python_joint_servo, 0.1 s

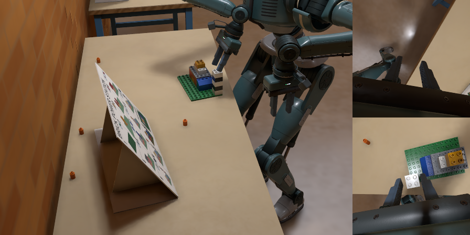R joints 98 5 -106 130 -109 93 145, 297 -17 129, 41 -13 -90, -32 -95 -1, 39. L joints 122 80 -123 116 -86 86 -74, 371 379 167, 0 0 -100, 95 -31 0, 39. Torso joints 332. Base. Camera 1271 1176 977, -45 -69 -58, -82 57 -4
right.servo_j([1.712, 0.089, -1.851, 2.270, -1.900, 1.631, 2.530])
right.gripper.move(0.039)
left.servo_j([2.132, 1.402, -2.155, 2.031, -1.501, 1.508, -1.286])
left.gripper.move(0.039)
torso.move(0.332)
base.move(0.000, 0.000, 0.000)

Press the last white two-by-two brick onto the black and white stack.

right.gripper.move(0.012)
